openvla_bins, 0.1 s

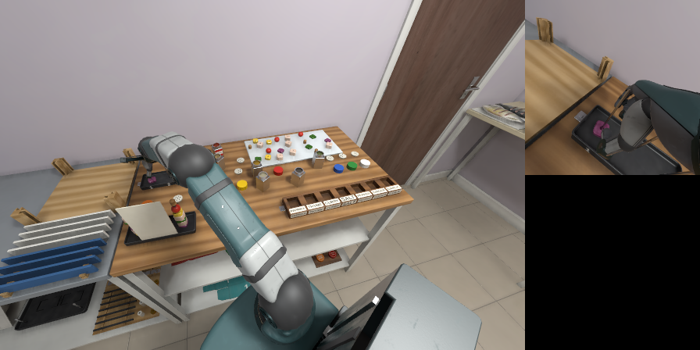R -508 -14 875, -29 76 58, -39 -65 65, 30, tips 15 15 107, 16 77 107, 6 44 74. Base. Head -42 44. Camera 1521, 0 -72 -69

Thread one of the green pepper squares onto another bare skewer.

129 117 118 128 128 128 76 128 128 128 128 128 128 128 128 128 128 128 128 128 128
